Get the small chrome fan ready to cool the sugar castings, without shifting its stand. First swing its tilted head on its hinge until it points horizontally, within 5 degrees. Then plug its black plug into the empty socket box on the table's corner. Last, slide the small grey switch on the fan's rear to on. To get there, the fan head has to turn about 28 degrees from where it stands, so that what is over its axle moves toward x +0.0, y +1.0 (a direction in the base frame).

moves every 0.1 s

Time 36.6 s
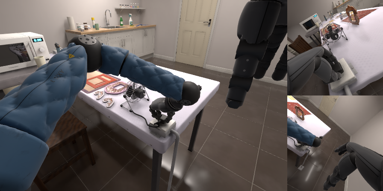C531 R538521295500600500566500575096t517487622i529606624m506607625r482607621e580486224 L524599368511598516574503433029t517477623i526431624m506431624r487459558e466524342

hold
L499498500
L499497500
L499496500
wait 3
L499500499
L499504499
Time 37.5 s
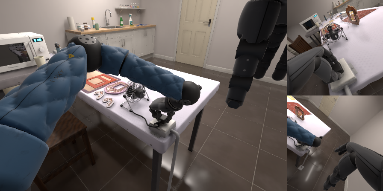C531 R538521295500600500566500575096t517487622i529606624m506607625r482607621e580485224 L524599368511598516574503433029t517477623i526431624m506431624r487458557e465523342

L499508500500500501500
L499511500
L499514500
L499516500
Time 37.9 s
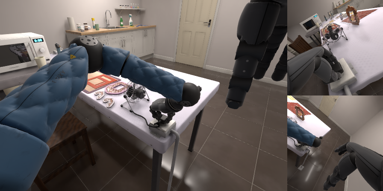C531 R539521295500600500566500575096t517487622i529606624m506607625r482607621e580486225 L524599369511598517575503433029t517477623i526431624m506431624r487458557e466524343

hold
L498515500
hold
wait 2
L498510500
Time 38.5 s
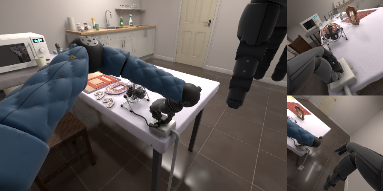C531 R539521296500600500566500575096t517487622i529606624m506607625r482607621e580486225 L524599369511598517575504433029t517477623i526431624m506431623r487458557e467524343

L499506500
L499502500
L499499499
L499496499
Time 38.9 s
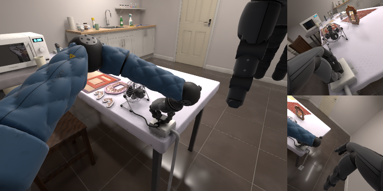C531 R539521295499600500566500575096t517487622i529606624m506607625r482607621e580486224 L524599368510598516574503433029t517477623i526431624m506431624r487458557e466523342

L499494500
L499494500
L499493499
hold
hold
